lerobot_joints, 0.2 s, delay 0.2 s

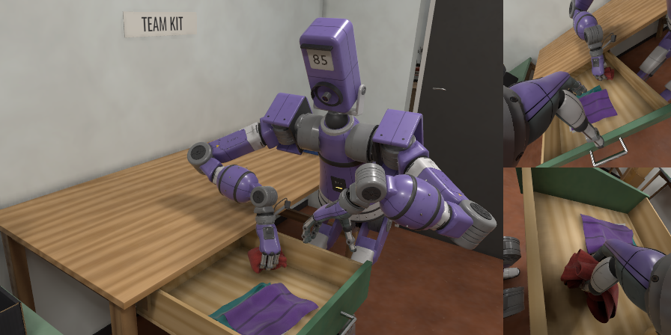R joints 83 56 -96 139 28 -65 46, 298 -101 703, -15 -16 -98, 68 70 -22, 8, tips 14 31 124, 21 54 125, 3 54 126, -13 51 122. L joints 88 53 -42 118 103 -89 -31, 406 144 922, -9 6 -99, 2 100 6, 96, tips 15 12 123, 21 -104 125, 4 -106 126, -13 -106 121. Torso joints 336. Base. Camera 1351 531 1491, -78 -53 -35, -57 82 3
{"right_j1.pos": 83.3, "right_j2.pos": 56.4, "right_j3.pos": -96.0, "right_j4.pos": 139.5, "right_j5.pos": 28.4, "right_j6.pos": -64.9, "right_j7.pos": 46.2, "right_grip.pos": 8, "right_thumb_x.pos": 14.0, "right_thumb_y.pos": 31.1, "right_thumb_z.pos": 124.3, "right_index_x.pos": 20.8, "right_index_y.pos": 54.2, "right_index_z.pos": 125.1, "right_middle_x.pos": 3.5, "right_middle_y.pos": 53.9, "right_middle_z.pos": 125.5, "right_ring_x.pos": -13.2, "right_ring_y.pos": 51.0, "right_ring_z.pos": 122.2, "left_j1.pos": 88.1, "left_j2.pos": 53.4, "left_j3.pos": -42.4, "left_j4.pos": 117.5, "left_j5.pos": 103.1, "left_j6.pos": -89.5, "left_j7.pos": -30.8, "left_grip.pos": 100, "left_thumb_x.pos": 15.1, "left_thumb_y.pos": 12.1, "left_thumb_z.pos": 123.1, "left_index_x.pos": 21.0, "left_index_y.pos": -103.9, "left_index_z.pos": 124.8, "left_middle_x.pos": 3.6, "left_middle_y.pos": -106.4, "left_middle_z.pos": 125.7, "left_ring_x.pos": -12.9, "left_ring_y.pos": -106.4, "left_ring_z.pos": 121.2, "t1.pos": 336.2, "forward.pos": 0.0, "left.pos": 0.0, "turn_left.pos": 0.0}

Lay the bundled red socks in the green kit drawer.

{"right_j1.pos": 80.3, "right_j2.pos": 56.8, "right_j3.pos": -96.8, "right_j4.pos": 138.2, "right_j5.pos": 23.6, "right_j6.pos": -62.4, "right_j7.pos": 46.8, "right_grip.pos": 0, "right_thumb_x.pos": 16.5, "right_thumb_y.pos": 45.8, "right_thumb_z.pos": 120.3, "right_index_x.pos": 20.3, "right_index_y.pos": 46.5, "right_index_z.pos": 122.3, "right_middle_x.pos": 3.8, "right_middle_y.pos": 50.1, "right_middle_z.pos": 123.9, "right_ring_x.pos": -12.7, "right_ring_y.pos": 48.4, "right_ring_z.pos": 121.1, "left_j1.pos": 88.1, "left_j2.pos": 53.4, "left_j3.pos": -42.4, "left_j4.pos": 117.5, "left_j5.pos": 103.1, "left_j6.pos": -89.5, "left_j7.pos": -30.8, "left_grip.pos": 100, "left_thumb_x.pos": 15.2, "left_thumb_y.pos": 12.0, "left_thumb_z.pos": 123.5, "left_index_x.pos": 21.0, "left_index_y.pos": -104.9, "left_index_z.pos": 124.5, "left_middle_x.pos": 3.6, "left_middle_y.pos": -106.6, "left_middle_z.pos": 125.6, "left_ring_x.pos": -12.8, "left_ring_y.pos": -106.6, "left_ring_z.pos": 121.1, "t1.pos": 336.2, "forward.pos": 0.0, "left.pos": 0.1, "turn_left.pos": 0.0}
